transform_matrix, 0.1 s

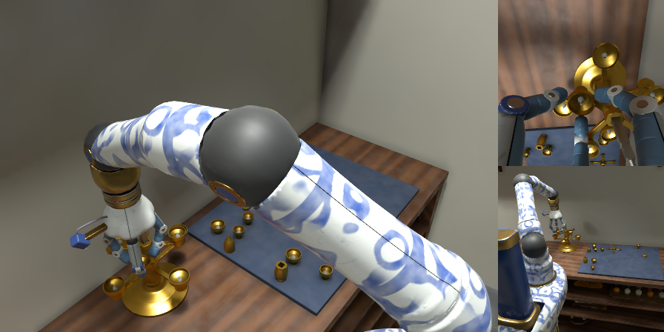R 584 96 170, 0 -1 -100, 81 -58 1, 38, tips 0 -27 146, 23 13 147, -23 14 147. Base. Camera 53 394 802, 52 -61 -60, -77 -64 -3
matrix: 0.581 0.814 0.000 0.584 0.814 -0.581 -0.011 0.096 -0.009 0.006 -1.000 0.170; gripper: 0.038; thumb: 0.000 -0.027 0.146; index: 0.023 0.013 0.147; middle: -0.023 0.014 0.147
base: 0.000 0.000 0.000

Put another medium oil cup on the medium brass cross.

matrix: 0.581 0.814 0.000 0.575 0.814 -0.581 -0.010 0.082 -0.009 0.006 -1.000 0.195; gripper: 0.048; thumb: 0.000 -0.033 0.146; index: 0.028 0.016 0.147; middle: -0.028 0.016 0.147
